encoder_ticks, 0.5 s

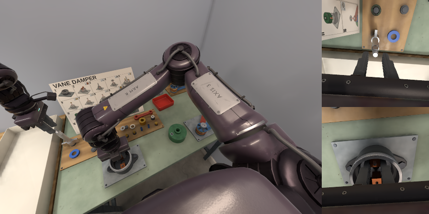R joints 106 1 -110 103 -67 11 10, 368 57 45, -1 0 -100, 1 -100 0, 19. L joints 127 32 -137 80 -71 34 -139, 569 284 162, 0 0 -100, -100 -1 0, 27. Torso joints 724. Base. Camera 129 -33 568, 62 -30 -73, -44 -90 0
3255,2063,794,3221,1285,2177,2166,19,3491,2416,493,2959,1240,2435,468,27,724,0,0,2048

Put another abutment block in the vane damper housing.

3254,2063,794,3222,1285,2177,2167,0,3450,2433,497,2974,1279,2395,489,27,724,0,0,2048
